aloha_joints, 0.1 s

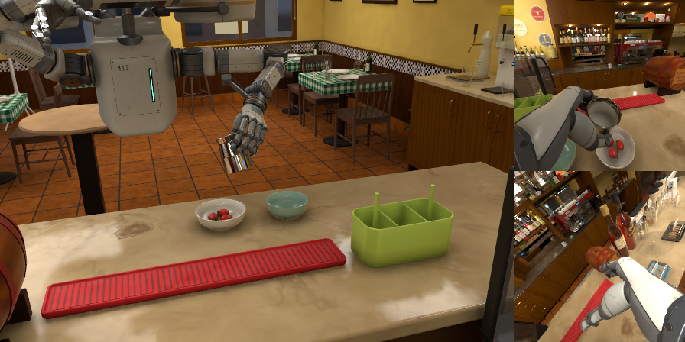R joints 132 45 -79 114 -105 99 -28, 457 -122 500, 72 50 -48, 47 -86 -19, 96, tips 15 -12 123, 21 106 124, 4 106 125, -13 107 122, -28 104 102. L joints 83 86 -96 118 57 -13 67, 484 216 193, 32 -59 -74, -94 -10 -33, 60, tips 15 -11 124, 21 -84 125, 4 -87 126, -12 -84 121, -27 -81 110. Torso joints 829. Camera 1588 -3 559, -90 23 -36, 26 97 -3
[1.443, 1.497, -1.674, 2.054, 1.002, -0.225, 1.177, 0.62, 0.015, -0.011, 0.124, 0.021, -0.084, 0.125, 0.004, -0.087, 0.126, -0.012, -0.084, 0.121, -0.027, -0.081, 0.110, 2.305, 0.792, -1.387, 1.993, -1.831, 1.733, -0.489, 1.00, 0.015, -0.012, 0.123, 0.021, 0.106, 0.124, 0.004, 0.106, 0.125, -0.013, 0.107, 0.122, -0.028, 0.104, 0.102, 0.829]

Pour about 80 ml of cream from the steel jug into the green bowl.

[1.337, 1.525, -1.612, 2.011, 0.577, -0.199, 1.536, 0.47, 0.017, -0.052, 0.113, 0.021, -0.061, 0.122, 0.004, -0.072, 0.123, -0.012, -0.079, 0.121, -0.027, -0.081, 0.110, 2.306, 0.794, -1.387, 1.994, -1.831, 1.733, -0.489, 1.00, 0.015, -0.012, 0.123, 0.021, 0.106, 0.124, 0.004, 0.106, 0.125, -0.013, 0.107, 0.122, -0.028, 0.104, 0.102, 0.829]
